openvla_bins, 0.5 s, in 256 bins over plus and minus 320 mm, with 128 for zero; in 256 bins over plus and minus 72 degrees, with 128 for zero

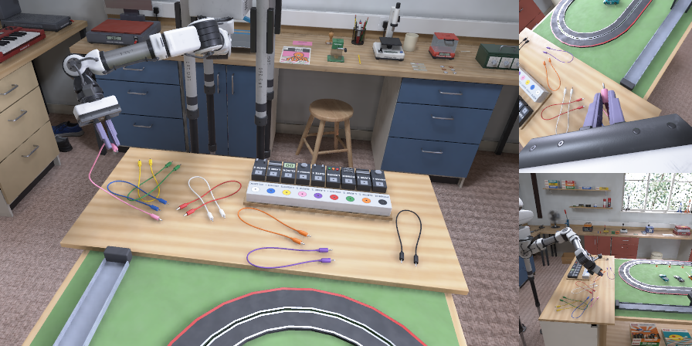R -404 -81 1121, 40 91 3, -78 36 -51, 12. Base. Camera 890, 2 -81 -58

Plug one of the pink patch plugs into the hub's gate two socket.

121 82 100 133 146 146 0 128 128 128
